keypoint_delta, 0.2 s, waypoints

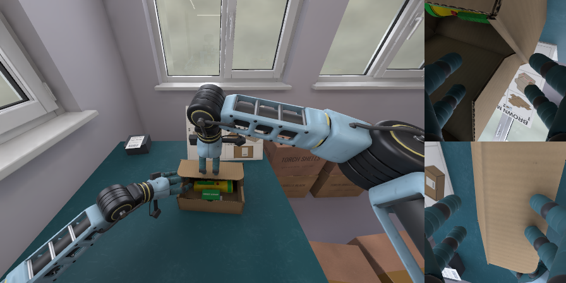R -4 315 339, 2 94 34, -7 34 -94, 65, tips 19 -40 131, 19 41 131, -19 40 131, -19 -40 131. L -118 430 355, 56 45 70, -83 34 44, 63, tips 19 40 131, 19 -40 131, -19 -40 131, -19 40 131. Base. Head 6 35. Camera 552, 0 58 81, 100 0 0

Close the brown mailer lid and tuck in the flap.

R499500499500499505500502497t500500500i500501500m500500500r500499500 L456513485549501478531476453t500501500i500499500m500500500r500500500 B500500500 E501500
